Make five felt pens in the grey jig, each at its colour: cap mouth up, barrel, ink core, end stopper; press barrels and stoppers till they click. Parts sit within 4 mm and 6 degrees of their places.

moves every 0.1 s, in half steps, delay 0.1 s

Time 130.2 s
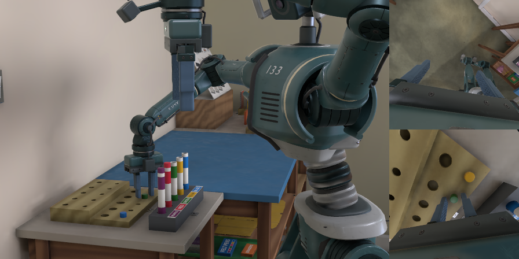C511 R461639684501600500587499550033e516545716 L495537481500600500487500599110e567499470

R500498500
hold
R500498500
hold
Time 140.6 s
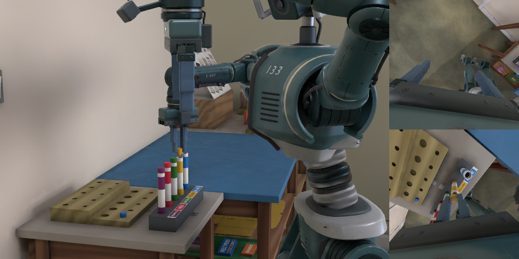C511 R488602676501600500587499550018e545547724 L495537481500600500487500599110e567499470

hold
R502506501
R502514501
R502518501
R500518500
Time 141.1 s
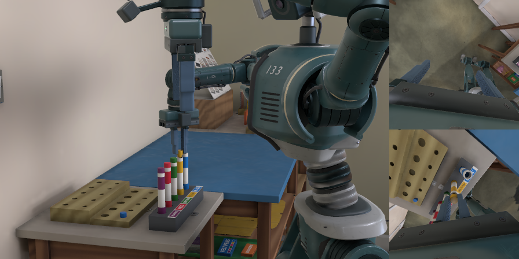C511 R488603676501600500587499550018e546547724 L495537481500600500487500599110e567499470

R500516500
R500510500
hold
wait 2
R500506500
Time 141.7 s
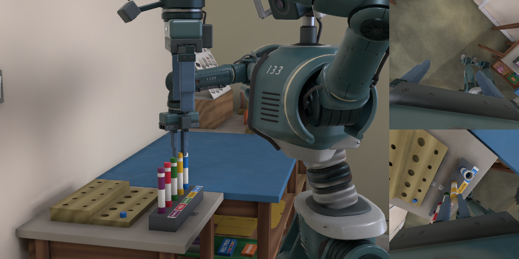C511 R488605676501600500587500550018e546547724 L495538480500600500487500599110e567499470

R500502500500500500510
R499500502500500500509
hold
hold
hold
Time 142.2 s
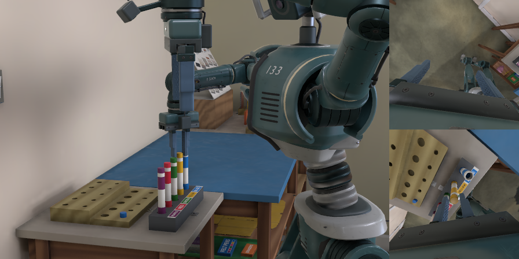C511 R488605676501600500587500550027e546547724 L495537481500600500487500599110e567499470

hold
R500486500
R500474500500500500473
R500478500
hold
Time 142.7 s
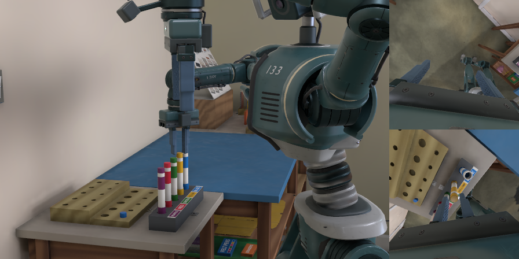C511 R488602676501600500587500550025e546547724 L495537481500600500487500599110e567499470

hold
hold
hold
hold
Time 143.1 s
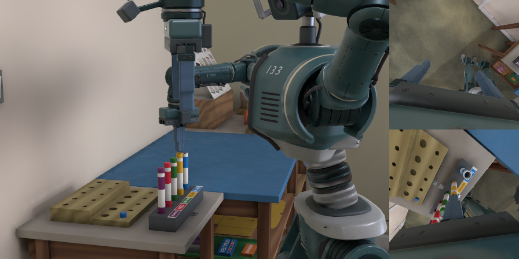C511 R488601676501600500587500550000e546547724 L495537481500600500487500599110e567499470

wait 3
R500506500
R500516500
R500526500
R502532501
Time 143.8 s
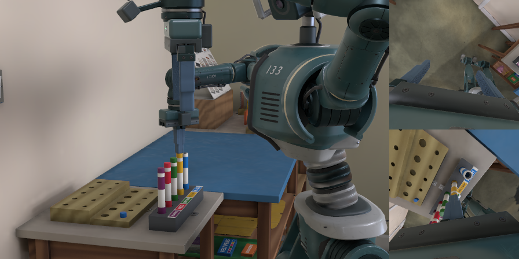C511 R488603676500600500587500550000e546547724 L495537481500600500487500599110e567499470

R502536501
hold
R503534503
hold
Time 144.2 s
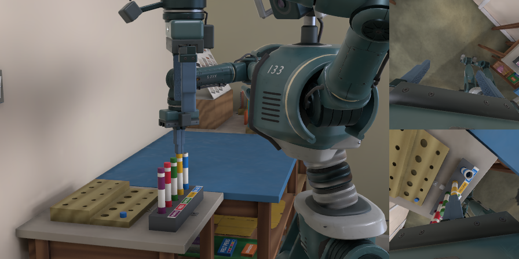C511 R488603676499600500586501550000e545546724 L495538480500600500487500599110e567499470

R503530503
R503512503
R503494503
R502490501
R500490500
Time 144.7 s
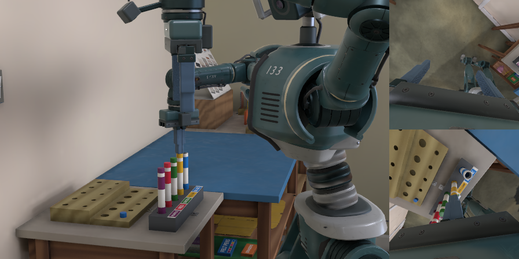C511 R488603676501600500587499550000e546547724 L495538481500600500487500599110e567499470

hold
hold
R485482487500500500533
R469468472
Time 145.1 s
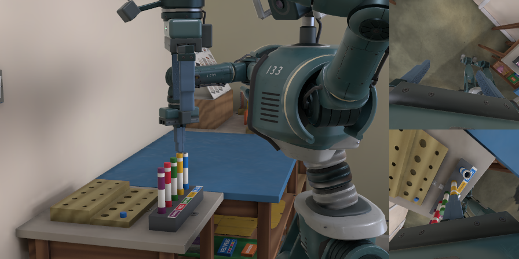C511 R488601676501600500587499550000e546547724 L495537481500600500487500599110e567499470

R446482451
R427508435
R422530427e382466461
R423544429
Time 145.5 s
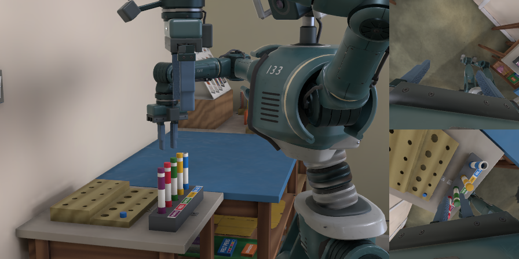C511 R478598667501600500586499550030e529542721 L495537481500600500487500599110e567499470

R426554432
R429564435
R434572441
R441580447
